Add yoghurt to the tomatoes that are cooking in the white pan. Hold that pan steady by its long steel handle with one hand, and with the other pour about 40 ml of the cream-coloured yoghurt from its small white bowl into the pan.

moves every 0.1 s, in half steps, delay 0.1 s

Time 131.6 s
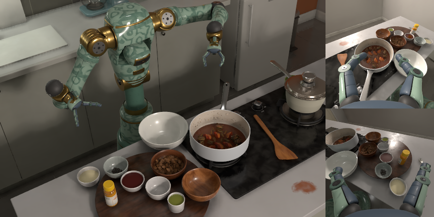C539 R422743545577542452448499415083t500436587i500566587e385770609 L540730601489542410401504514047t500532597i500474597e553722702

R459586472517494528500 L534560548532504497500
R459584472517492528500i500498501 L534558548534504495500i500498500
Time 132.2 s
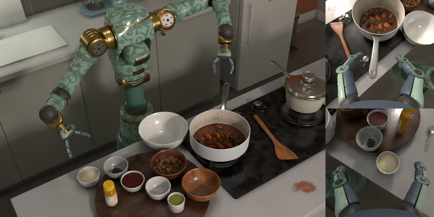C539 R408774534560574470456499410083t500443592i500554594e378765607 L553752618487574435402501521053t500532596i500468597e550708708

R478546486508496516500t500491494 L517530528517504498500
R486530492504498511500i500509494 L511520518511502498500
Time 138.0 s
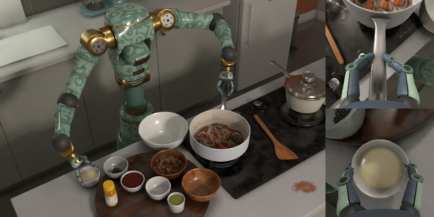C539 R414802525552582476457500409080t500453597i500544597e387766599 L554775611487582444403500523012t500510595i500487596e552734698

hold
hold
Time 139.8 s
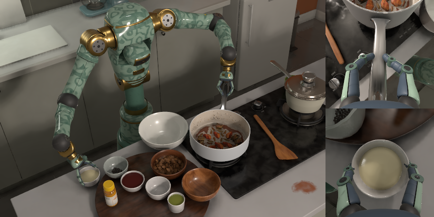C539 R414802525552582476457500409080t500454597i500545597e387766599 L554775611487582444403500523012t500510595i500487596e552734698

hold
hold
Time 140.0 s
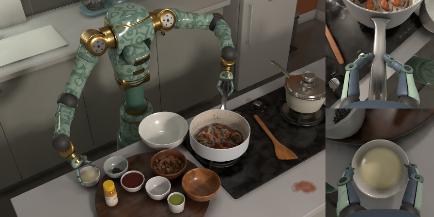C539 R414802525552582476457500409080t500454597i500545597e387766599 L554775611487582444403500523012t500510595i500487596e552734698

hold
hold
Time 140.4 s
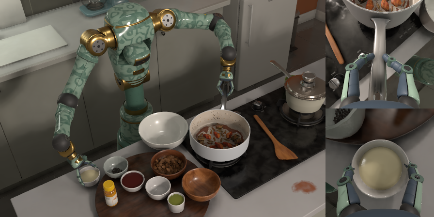C539 R414802525552582476457500409080t500454597i500545597e387766599 L554775611487582444403500523012t500510595i500487596e552734698

hold
hold
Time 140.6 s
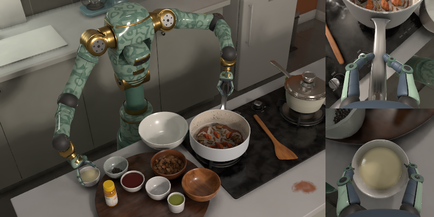C539 R414802525552582476457500409080t500454597i500545597e387766599 L554775611487582444403500523012t500510595i500487596e552734698

hold
hold
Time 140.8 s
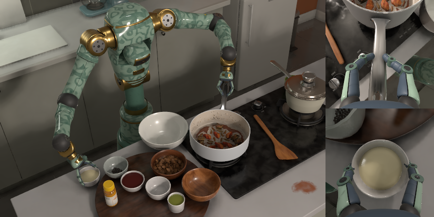C539 R414802525552582476457500409080t500454597i500545597e387766599 L554775611487582444403500523012t500510595i500487596e552734698

hold
hold
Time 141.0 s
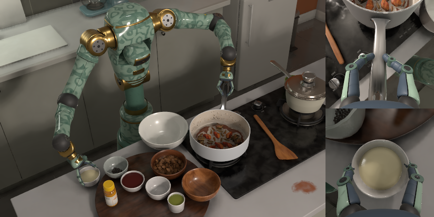C539 R414802525552582476457500409080t500454597i500545597e387766599 L554775611487582444403500523012t500510595i500487596e552734698

R500492503t500531503i500457498
R500482503t500535501i500452494
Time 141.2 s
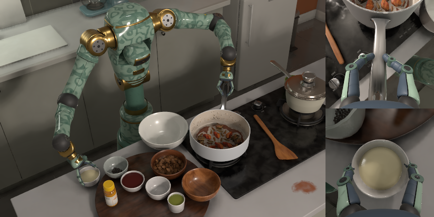C539 R414801525552582476457500409080t500454597i500545597e387766599 L554775611487582444403500523012t500510595i500487596e552734698

R500466503498498499500t500536501i500450494
R503452502
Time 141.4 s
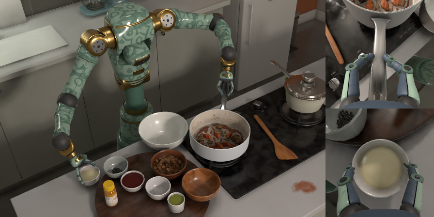C539 R414799526552582476458500409079t500455597i500545597e387766599 L554775611487582444403500523012t500510595i500487596e552734698

R505432504
R509414504
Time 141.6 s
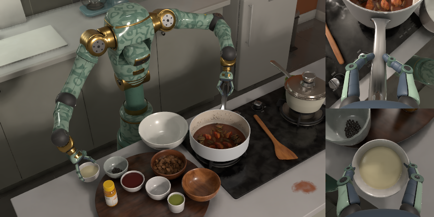C539 R415793526552582476458500409079t500455597i500545597e386765599 L554775611487582444403500523012t500510595i500487596e552734698

R518406509
R532404511500498500500
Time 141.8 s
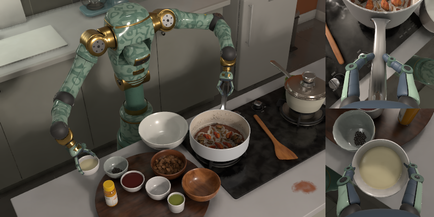C539 R416784526552582476458500409079t500455597i500545597e384763598 L554775611487582444403500523012t500510595i500487596e552734698

R554418518500496500500e513490475
R574438525500494500500e526498475
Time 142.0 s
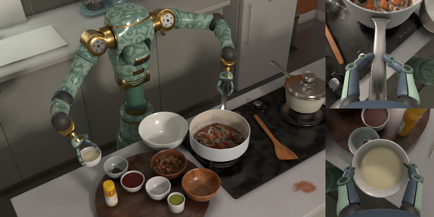C539 R420774527552582476459500409079t500455597i500545597e383761595 L554775611487582444403500523012t500510595i500487596e552734698

R587460530500492500500
R595478530500492500500
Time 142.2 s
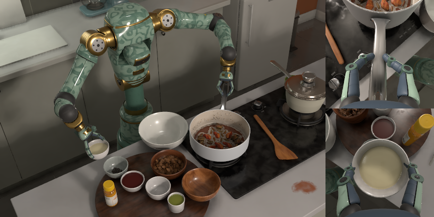C539 R429768530553582478462500408079t500455597i500545597e386761593 L554775611487582444403500523012t500510595i500487596e552734698

R597488530501492498500
R597492530500492500500
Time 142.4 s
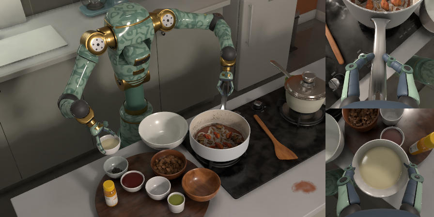C539 R440766533553582479464500407079t500455597i500545597e390762591 L554775611487582444403500523012t500510595i500487596e552734698

R596492531500492500500
R598492533500494500500
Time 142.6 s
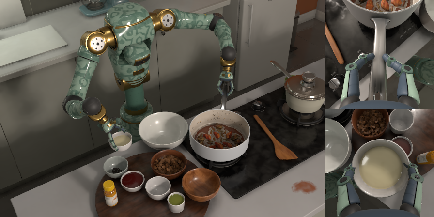C539 R448766535554582481466500406079t500455597i500545597e395763589 L554775611487582444403500523012t500510595i500487596e552734698

R599492531498494499500
R597492530498492499500
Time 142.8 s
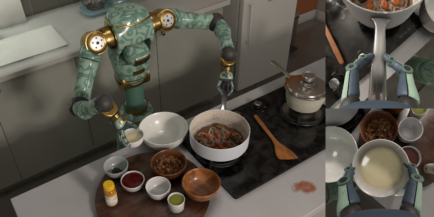C539 R462765540554582482469500405079t500455597i500545597e402764587 L554775611487582444403500523012t500510595i500487596e552734698

R596492531500492500500
R596494531500492500500
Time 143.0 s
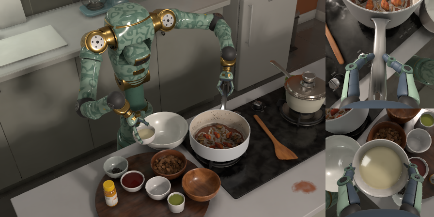C539 R471765542555582483472500404079t500455597i500545597e409764585 L554775611487582444403500523012t500510595i500487596e552734698

R597494530501492498500
R597492530501492498500
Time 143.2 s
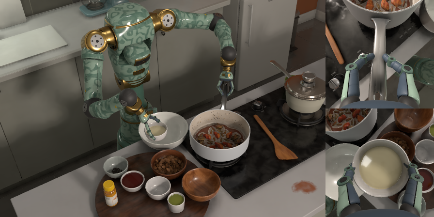C539 R484764546556582486475500403079t500455597i500545597e416764584 L554775611487582444403500523012t500510595i500487596e552734698

R596492531498492499500
R595494530498494496500
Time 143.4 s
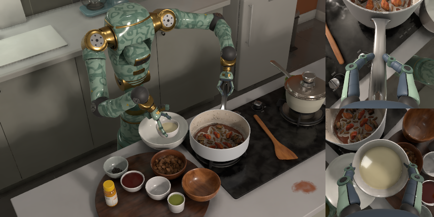C539 R495763549556582488478500402079t500455597i500545597e425763584 L554775611487582444403500523012t500510595i500487596e552734698

R595498530498496493500
R595500530498496489500
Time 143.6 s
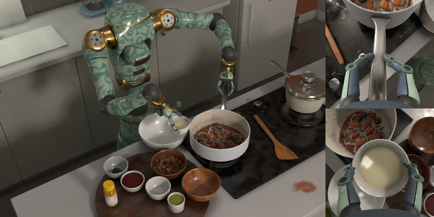C539 R506763552558581488480500402079t500455597i500545597e433762584 L554775611487582444403500523012t500510595i500487596e552734698

R592502531498496483500
R586504529496498482500
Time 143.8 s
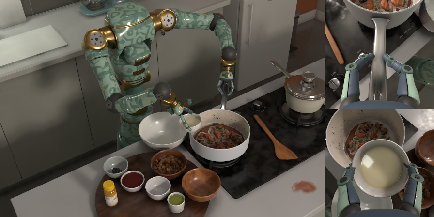C539 R517764556562578489482500402079t500455597i500545597e440761586 L554775611487582444403500523012t500510595i500487596e552734698

R572504524498500483500
R557504520498500486500
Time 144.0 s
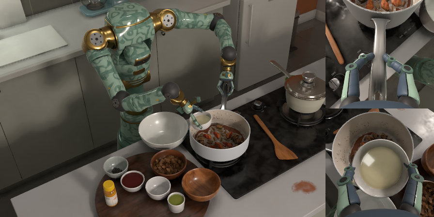C539 R525764558566574488482500402079t500455597i500545597e446761588 L554775611487582444403500523012t500510595i500487596e552734698

R538502513498500489500
R521502508499500492500
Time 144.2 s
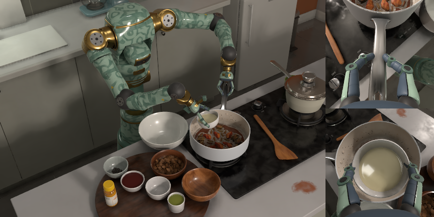C539 R533765560570570487482500402079t500455597i500545597e450760591 L554775611487582444403500523012t500510595i500487596e552734698

R509500504
R499498502
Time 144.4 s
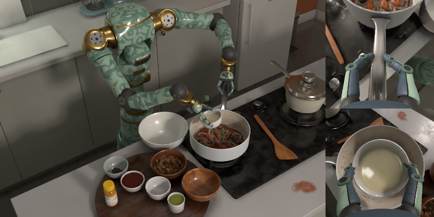C539 R535765561572568487482500402079t500455597i500545597e451760592 L554775611487582444403500523012t500510595i500487596e552734698

hold
hold
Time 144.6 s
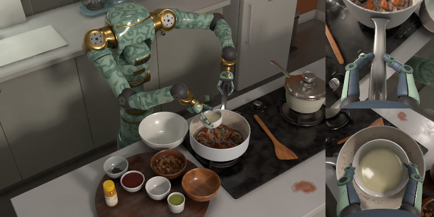C539 R535765561572568487482500402079t500455597i500545597e451760592 L554775611487582444403500523012t500510595i500487596e552734698

hold
hold
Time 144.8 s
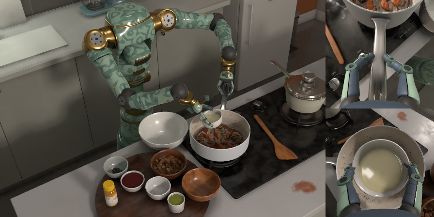C539 R535765561572568487482500402079t500455597i500545597e451760592 L554775611487582444403500523012t500510595i500487596e552734698

R494498501
R493498500
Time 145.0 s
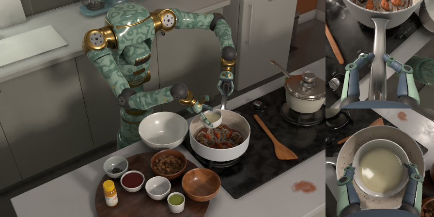C539 R535765561572568487482500402079t500455597i500545597e451760592 L554775611487582444403500523012t500510595i500487596e552734698

hold
hold
